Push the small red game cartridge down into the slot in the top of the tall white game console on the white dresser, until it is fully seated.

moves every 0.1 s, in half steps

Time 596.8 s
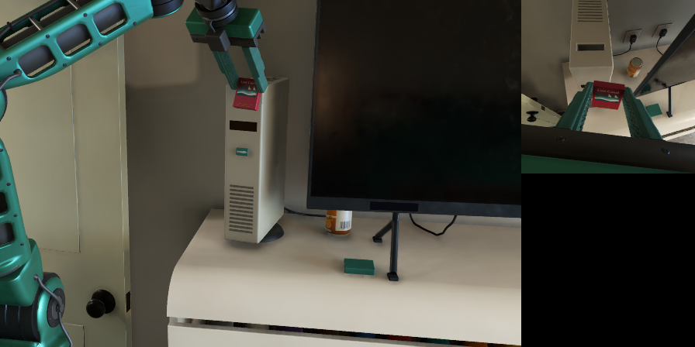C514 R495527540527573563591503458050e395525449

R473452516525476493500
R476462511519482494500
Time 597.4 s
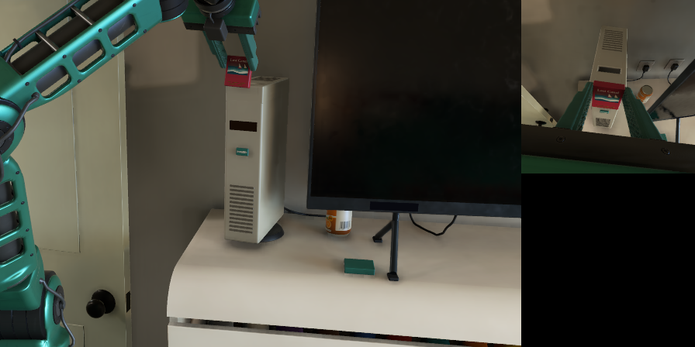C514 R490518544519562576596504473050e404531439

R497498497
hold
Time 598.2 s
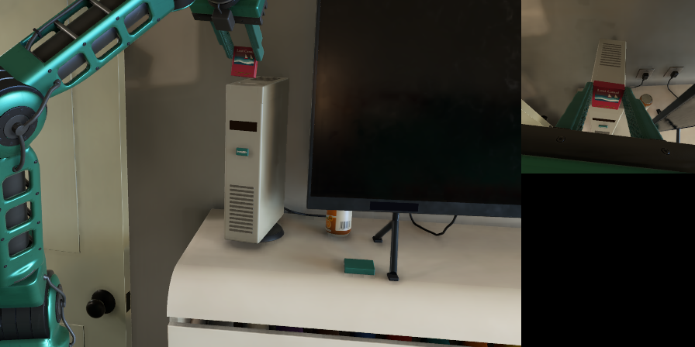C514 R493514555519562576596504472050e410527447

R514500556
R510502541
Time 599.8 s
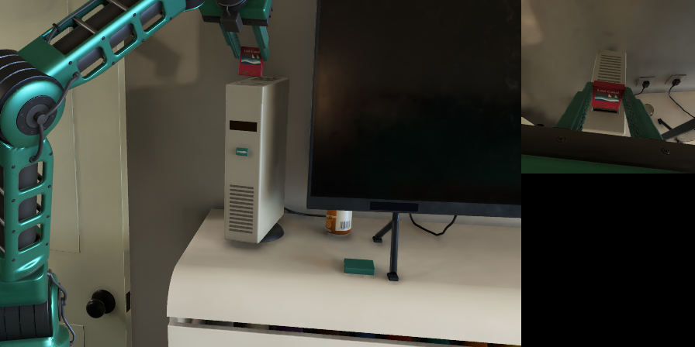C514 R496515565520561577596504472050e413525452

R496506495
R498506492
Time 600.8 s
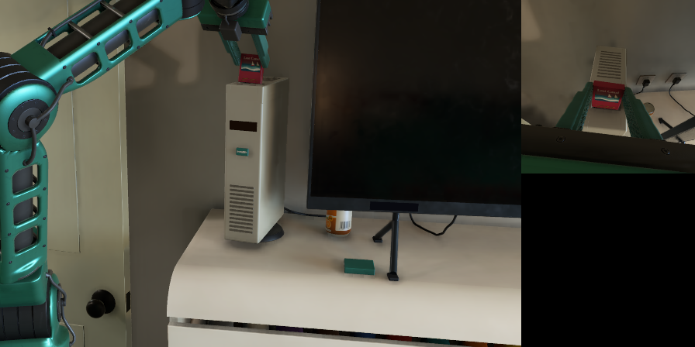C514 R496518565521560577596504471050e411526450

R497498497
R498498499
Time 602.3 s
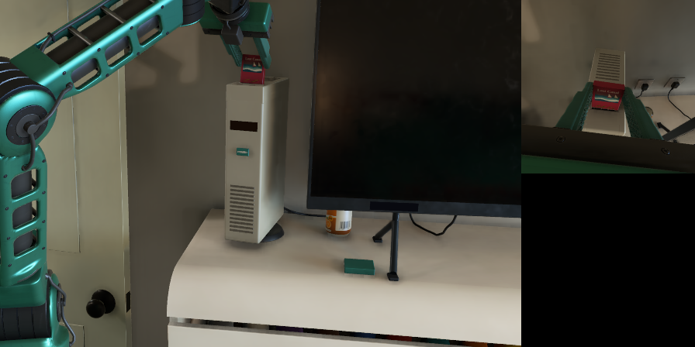C514 R497519565522556580596503472050e411528446

R496506493510502493500
R496508493510502493500
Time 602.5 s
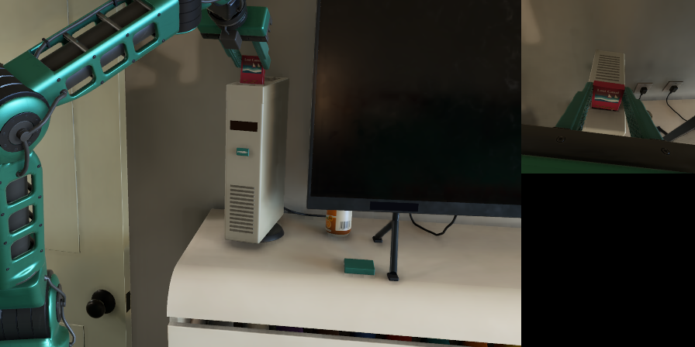C514 R496519565523552582596501472050e410529443

R496510493509500495500
R496512493506500498500
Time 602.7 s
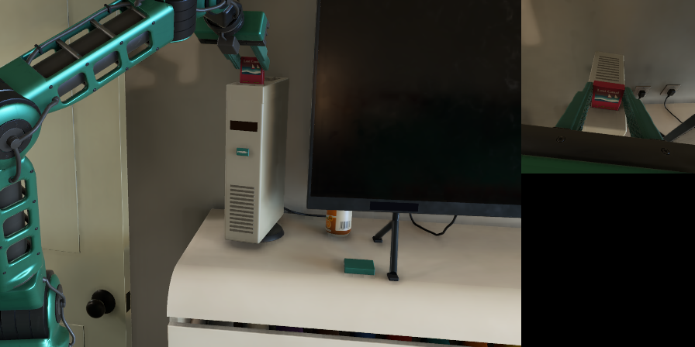C514 R496520564525548584596500472050e409531439

R494512495
R495514497498500501500
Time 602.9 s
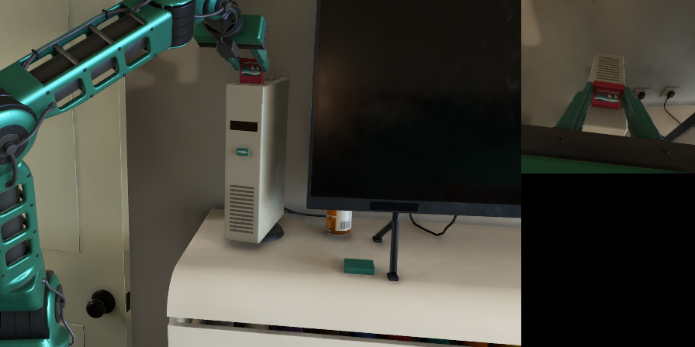C514 R496520564525546585596500471050e408532438

R497518497
R497518497
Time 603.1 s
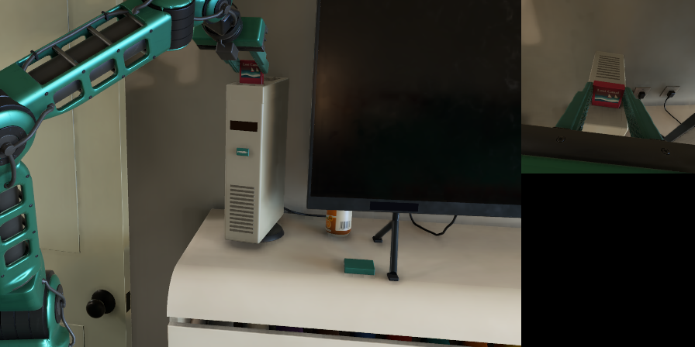C514 R496522564526546585596499472050e408532437

R497518497
R497518497
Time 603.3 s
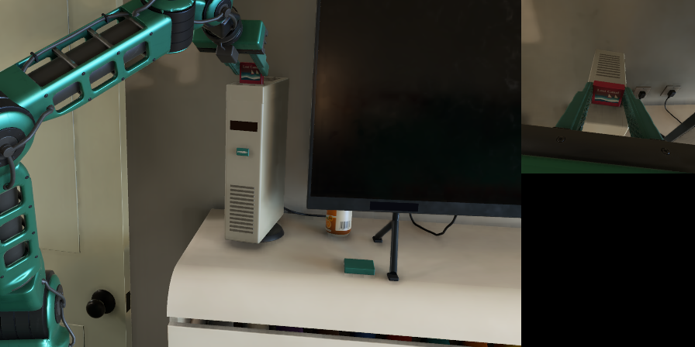C514 R496523564525546585596500472050e408533437

R498518499495500504500
R498516499
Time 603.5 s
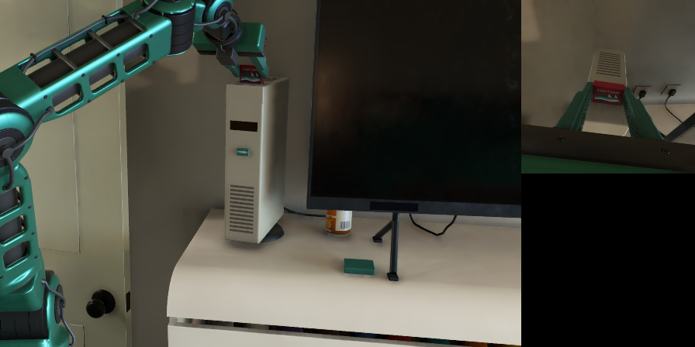C514 R496524564525547585596500471050e408533437

R497516497
R497514497
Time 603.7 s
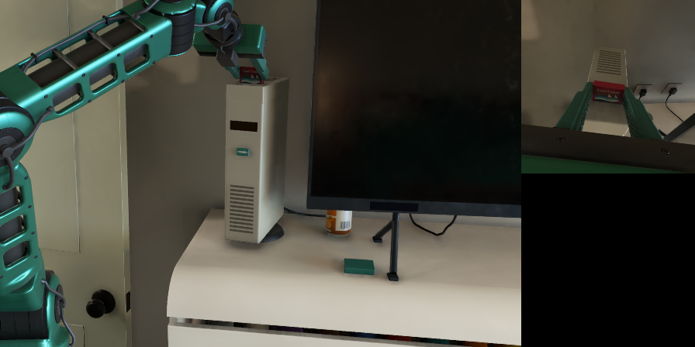C514 R496525564525547585596500471050e408533437

R497514497
R498516499
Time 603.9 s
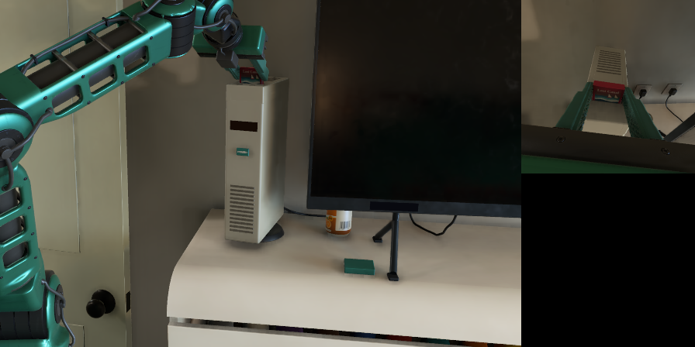C514 R496525564525546585596500471050e408533436

R498520499
R498522499
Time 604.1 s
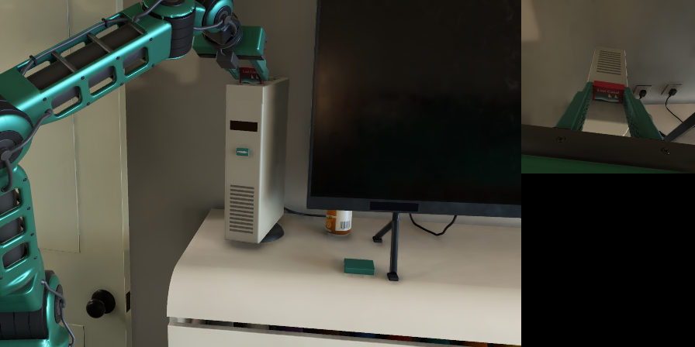C514 R496525564526545585596500471050e408533436

R498498499500500500500
hold
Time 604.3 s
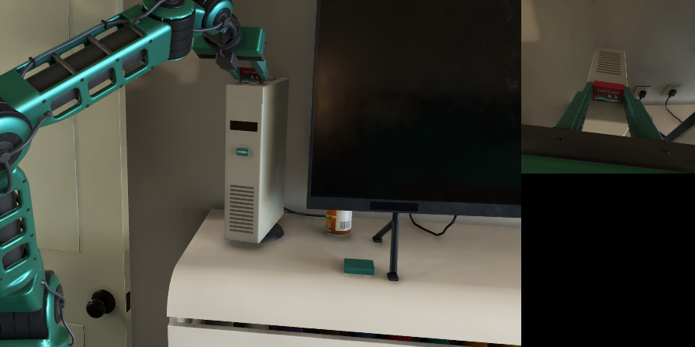C514 R496525564526545586596500471050e408534435

hold
hold
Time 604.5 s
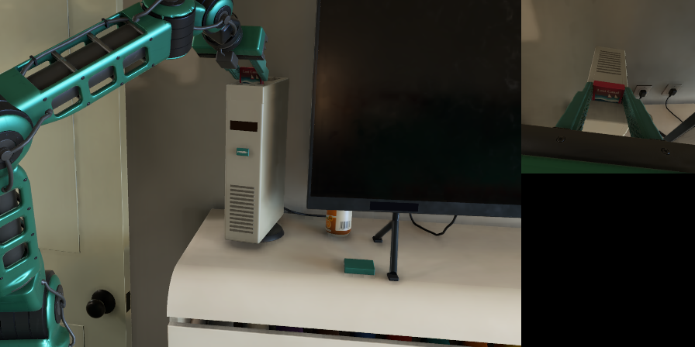C514 R496525564526546585596500471050e408533436

hold
hold
R498498499500500500528
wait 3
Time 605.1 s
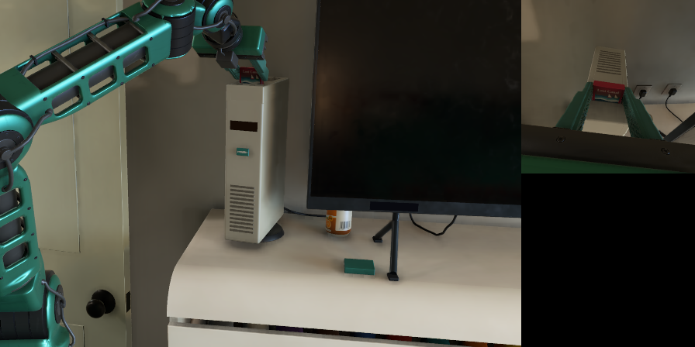C514 R496525564525546585596500471060e408533436

hold
hold
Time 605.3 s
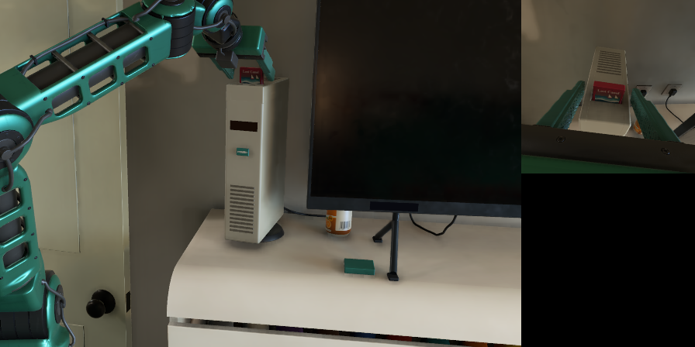C514 R496525564526546585596500471078e408533436

R498498494
R494490485
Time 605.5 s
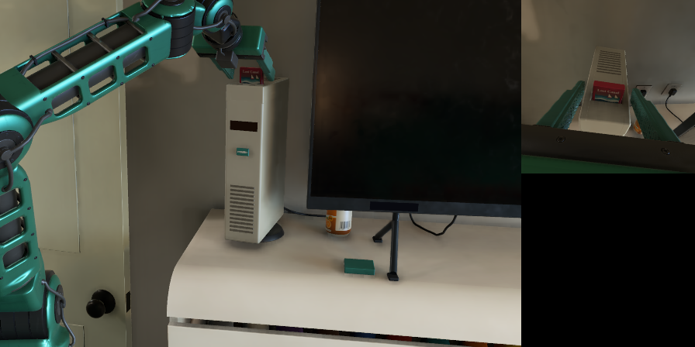C514 R496525564526546585596500471078e408533436

R490480474
R486468458
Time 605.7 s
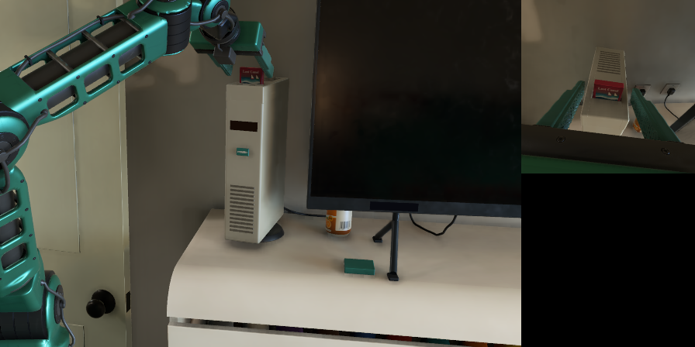C514 R495522560526546585596500471078e407534435

R483460447
R480454439
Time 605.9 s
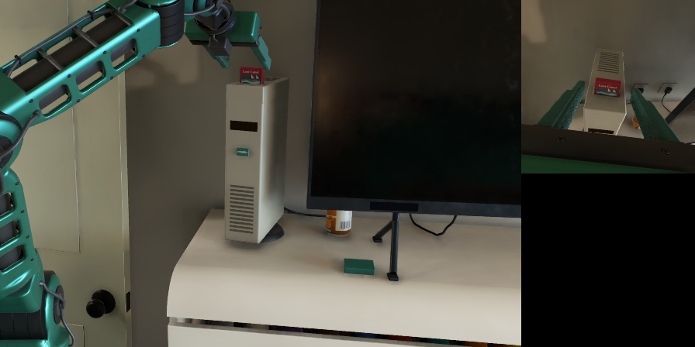C514 R493517554526546585596500471078e405535433

R481456443
R485466456
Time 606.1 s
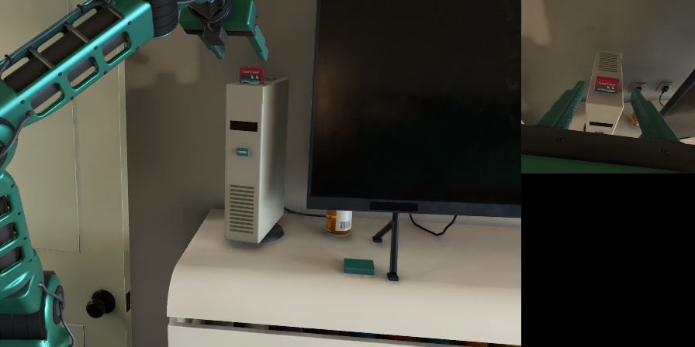C514 R491513549526546585596500471078e404536432

R490478472
R494490487
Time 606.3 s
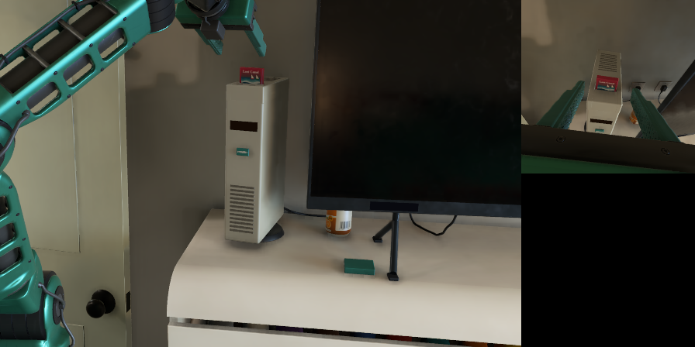C514 R490511546526546585596500471078e403536431

R496496495
hold
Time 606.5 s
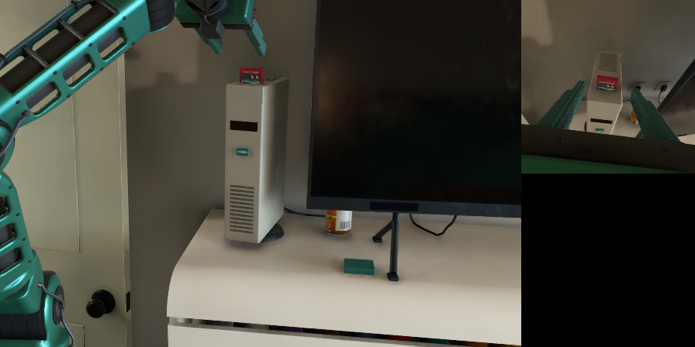C514 R490511546526546585596500471078e403536431

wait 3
R499498498
R500498500
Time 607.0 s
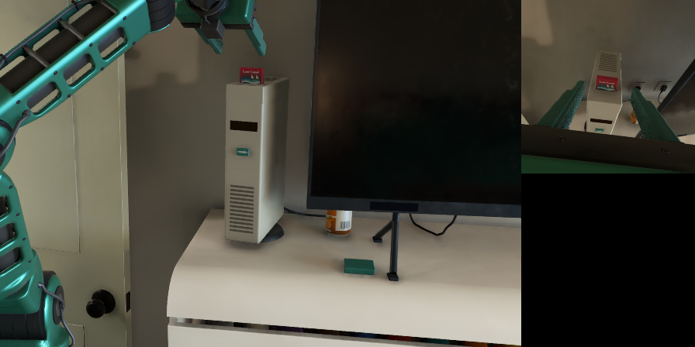C514 R491511546526546585596500471078e403536431

hold
hold
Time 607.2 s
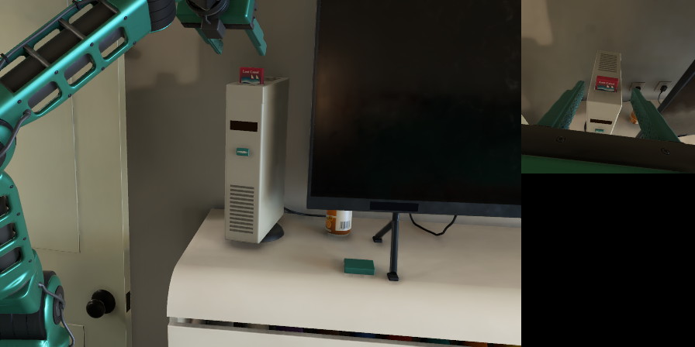C514 R491511546525546585596500471078e403536431

hold
hold
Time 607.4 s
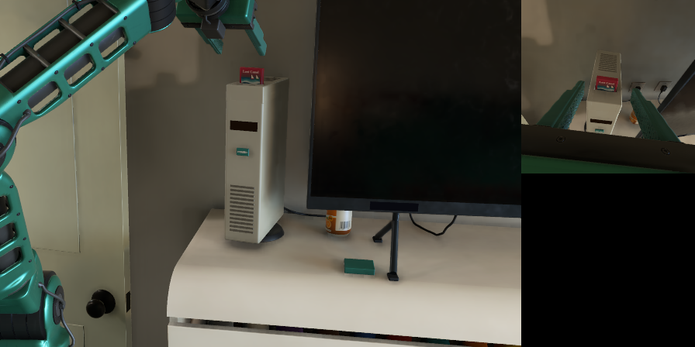C514 R491511546526546585596500471078e403536431

hold
hold
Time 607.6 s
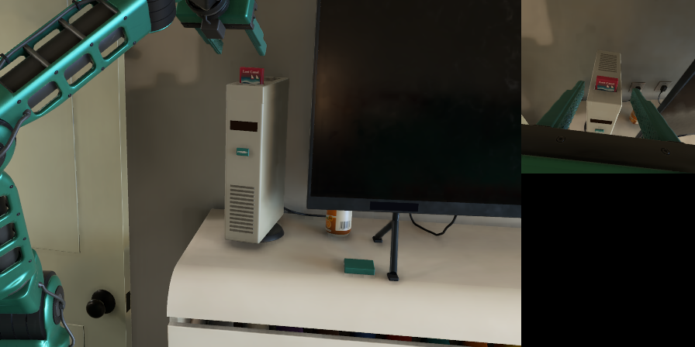C514 R491511546526546585596500471078e403536431

hold
hold
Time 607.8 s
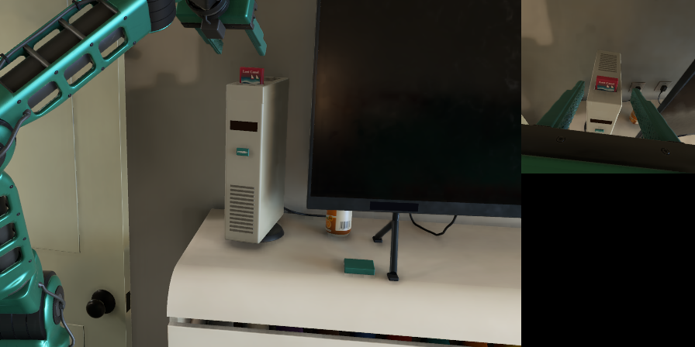C514 R491511546526546585596500471078e403536431

done
